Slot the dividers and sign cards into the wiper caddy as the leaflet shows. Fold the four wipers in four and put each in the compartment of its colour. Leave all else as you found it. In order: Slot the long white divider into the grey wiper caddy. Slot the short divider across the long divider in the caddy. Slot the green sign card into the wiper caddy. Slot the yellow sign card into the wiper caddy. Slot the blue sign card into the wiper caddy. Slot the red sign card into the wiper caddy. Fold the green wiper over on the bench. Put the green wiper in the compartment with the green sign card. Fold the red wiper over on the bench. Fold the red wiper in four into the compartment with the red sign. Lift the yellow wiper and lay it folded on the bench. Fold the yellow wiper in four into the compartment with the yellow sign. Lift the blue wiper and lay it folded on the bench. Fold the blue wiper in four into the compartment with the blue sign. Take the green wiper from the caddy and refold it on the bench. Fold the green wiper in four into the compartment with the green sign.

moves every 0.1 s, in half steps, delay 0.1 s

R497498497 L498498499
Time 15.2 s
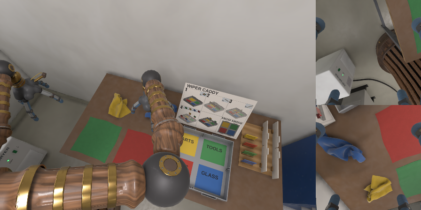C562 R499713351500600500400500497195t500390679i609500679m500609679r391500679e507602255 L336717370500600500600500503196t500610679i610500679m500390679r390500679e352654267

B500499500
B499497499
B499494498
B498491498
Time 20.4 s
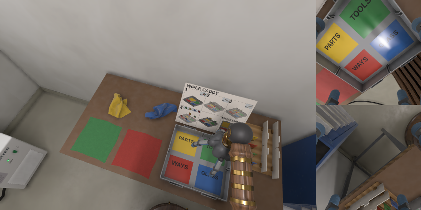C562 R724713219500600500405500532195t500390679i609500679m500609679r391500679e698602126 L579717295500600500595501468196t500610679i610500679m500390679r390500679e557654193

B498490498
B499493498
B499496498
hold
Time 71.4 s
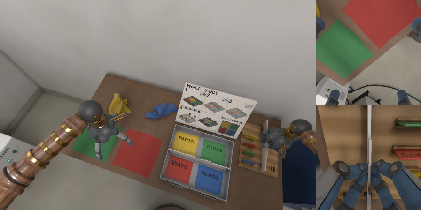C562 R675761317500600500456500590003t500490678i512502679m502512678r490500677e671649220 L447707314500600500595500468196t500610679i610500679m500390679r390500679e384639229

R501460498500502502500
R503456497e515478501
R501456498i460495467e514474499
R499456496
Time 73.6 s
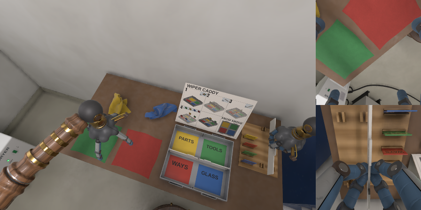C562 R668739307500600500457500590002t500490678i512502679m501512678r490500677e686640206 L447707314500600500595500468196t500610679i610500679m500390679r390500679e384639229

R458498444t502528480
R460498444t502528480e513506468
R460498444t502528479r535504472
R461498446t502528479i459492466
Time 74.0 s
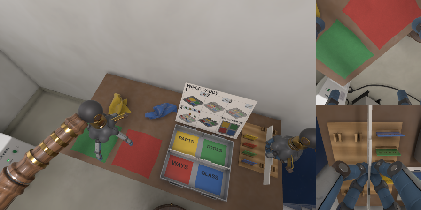C562 R659738295500600501457500590002t500490678i512502679m501512678r490500677e690642196 L447707314500600500595500468196t500610679i610500679m500390679r390500679e384639229

R458500444t502528480
R457498446t502528480m496461468e507506478
R452498452t502528480
R446498461t502528480
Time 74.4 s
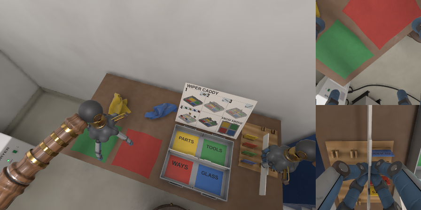C562 R649738283500600501457499590002t500490678i512502679m501512678r490500677e692644190 L447707314500600500595500468196t500610679i610500679m500390679r390500679e384640229

R442498471t502528480
R438500480t502528480
R434500489t502528480i459491466
R433498501499498502500t502528480e480510536
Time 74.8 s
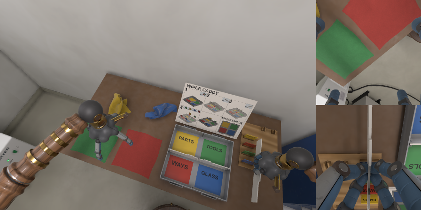C562 R635738278500600500457500590002t500490678i512502679m501512678r490500677e689648191 L447707314500600500595500468196t500610679i610500679m500390679r390500679e384640229

R434498509t502528480e477508542
R435498513t502528480r534505473e474510545
R436498515500498502500t502528480
R436498517t502528480
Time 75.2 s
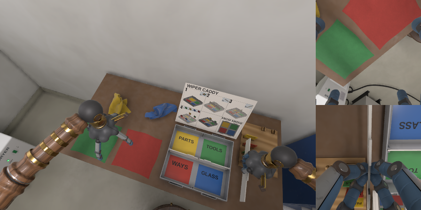C562 R620738280499600500456500590002t500490678i512502679m501512678r490500677e684650200 L447708314500600500595500468196t500610679i610500679m500390679r390500679e384640229

R436498517t502528480
R436498517t502528480
R438498515t502528480e467506545
R438498515500498502500t502528480i459490466e465504545
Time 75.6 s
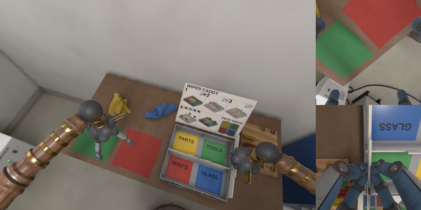C562 R606738284499600499455500590002t500490678i512502679m501512678r490500677e676653210 L447707314500600500595500468196t500610679i610500679m500390679r390500679e384640229

R436498517t502528480e463508544
R436498517t502528480e459510543
R436498515t502528480e458508541
R436498515502500501500t503528480e458506541
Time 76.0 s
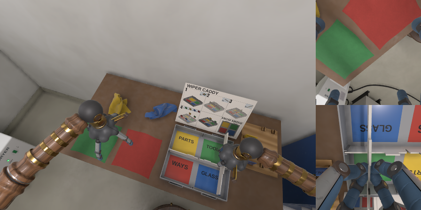C562 R591738288498600499455500589002t500490678i512502679m501512678r490500677e667654219 L447707314500600500595500468196t500610679i610500679m500390679r390500679e384639229

R438498517t503528480e456506541
R438496517500498502500t503528480e454506540
R436498515t503528480m495461468e452504540
R440510514t503528480e452506534
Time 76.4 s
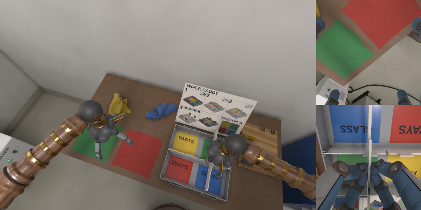C562 R576738293497600499454500589002t500490678i512502679m501512678r490500677e657656228 L447707314500600500595500468196t500610679i610500679m500390679r390500679e384639229

R449522512502500501500t503528479r534506473e455512527
R471534507t503528479
R490540500t503528479i459489465
R501532498t503528479
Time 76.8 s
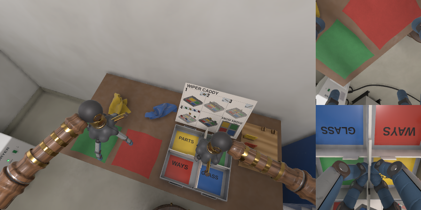C562 R567745295497600499454499589002t500490678i512502679m501512678r490500677e650659231 L446708314500600500595500468196t500610679i610500679m500390679r390500679e384640229

R503520495t503528480
R501508496t503528480
Rt503528480
R501498498t503528479
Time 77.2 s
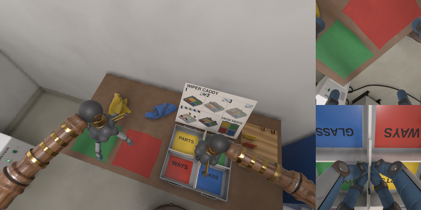C562 R567749295497600500454499589002t500490678i512501678m501512678r490500677e650660230 L447707314500600500595500468196t500610679i610500679m500390679r390500679e384640229

Rt503528479
Rt503528479
Rt503528479
Rt503528479
Rt503528480
R500500498t503528480i459488465r534507474
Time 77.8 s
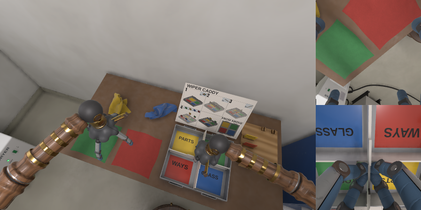C562 R567749295497600500454498589002t500490678i512501678m501512678r490500677e650660230 L447707314500600500595500468196t500610679i610500679m500390679r390500679e384640229

Rt503528480
R500500498500500502500t503528480
Rt503528479
Rt503528479
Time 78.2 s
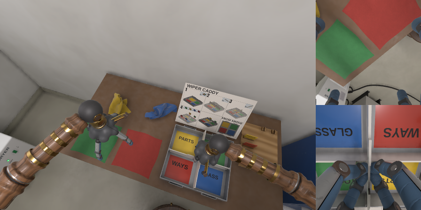C562 R567749295496600500454498589002t500490678i512501679m501512678r490500677e650661230 L447707314500600500595500468196t500610679i610500679m500390679r390500679e384640229

R501498498t503528479
Rt503528479
Rt503528480m494461468
Rt504528480
Rt504528479
R500498498500502500500t504528479
Rt504528479
Rt504528479
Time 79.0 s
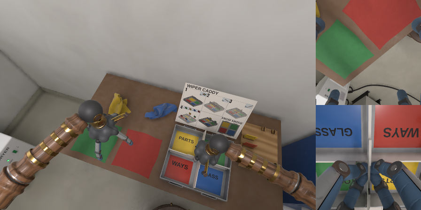C562 R567749295496600500455498589002t500490678i512501679m501512678r490500677e649661230 L447707314500600500595500468196t500610679i610500679m500390679r390500679e384640229

Rt504528479i459487465
R501500498500502500500t504528479
Rt504528479r533508474
Rt504528479
Rt504528479
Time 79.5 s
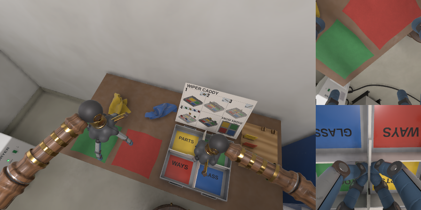C562 R567749295496600500456498590002t500490678i512501679m501512678r490500677e649661230 L447707314500600500595500468196t500610679i610500679m500390679r390500679e384640229

Rt504528479
Rt504528479
R501500498t504528479
R501504496t504528479
R501506496t504528479
R501506498t504528479
R501508498t504528479i458487464
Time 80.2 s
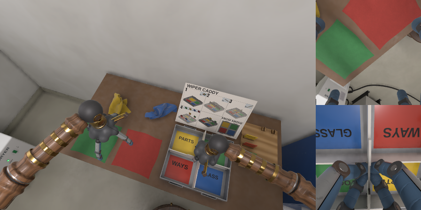C562 R567751295496600500456498590002t500490678i512501679m501512678r490500677e649662230 L447707314500600500595500468196t500610679i610500679m500390679r390500679e384640229

R501508498t504528479
R501508498t504528479
R501508496t504528479
R501508496t504528479m493461468
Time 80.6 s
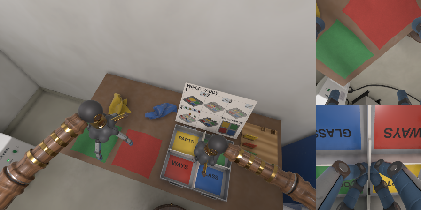C562 R567753295496600500456498590002t500490678i512501679m501512678r490500677e648663229 L447707314500600500595500468196t500610679i610500679m500390679r390500679e384640229

R501506498t504528479i458486464
R501506498t504528479
R501508498t504528479e495496505
R501508498t504528479
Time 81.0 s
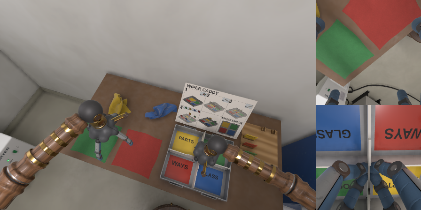C562 R567756295496600500455499590002t500490678i512501679m501512678r490500677e648663229 L447707314500600500595500468196t500610679i610500679m500390679r390500679e384639229

R501504498t504528479
R501504496t504528479r533509474
Rt504528479
R501500498t505528479
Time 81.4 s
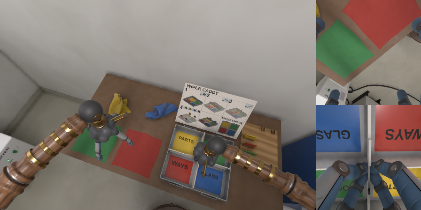C562 R567757295496600500456498590002t500490678i512501679m501512678r490500677e647663229 L447707314500600500595500468196t500610679i610500679m500390679r390500679e384639229

Rt505528479
Rt505528479
Rt505528479
Rt505528479
Rt502515491i475494484m496479487r518504489
Rt500499500i499500500m500499500r501500500
Ri501500500m500501500r499500500
Rt500499499i501500499m500501499r499501499
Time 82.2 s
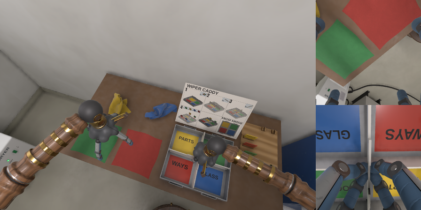C562 R567757295496600500456498590006t500488679i513502680m502513679r488499678e647663229 L447707314500600500595500468196t500610679i610500679m500390679r390500679e384639229

Rt500499499i501499499m499501499r498501499
Rt500498499i502499499m499502499r498501499
Rt500491500i508498499m498508500r491501500
Rt500490500i508498499m498509500r489501501
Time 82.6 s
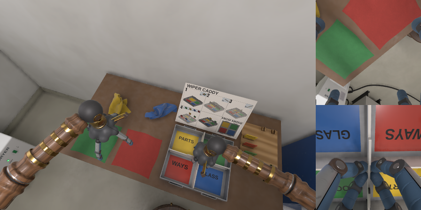C562 R567757295496600500456498590014t500484678i517501678m501517678r485500677e647663229 L447707314500600500595500468196t500610679i610500679m500390679r390500679e384639229

Rt500494500i506499500m499506500r493500501
Ri502500501m500501501r498500502
Ri500500501r501500501
hold
Rt500501501
